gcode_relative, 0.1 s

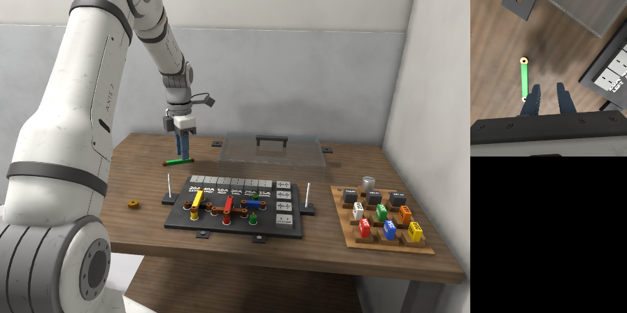R 606 219 54, 0 -1 -100, -55 -84 1, 27. Base. Camera -94 -317 458, 80 42 -43, 47 -88 1

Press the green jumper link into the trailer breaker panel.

G91 G1 X6.1 Y9.5 Z-3.3 A0.0 B0.1 C-2.3 S26.7
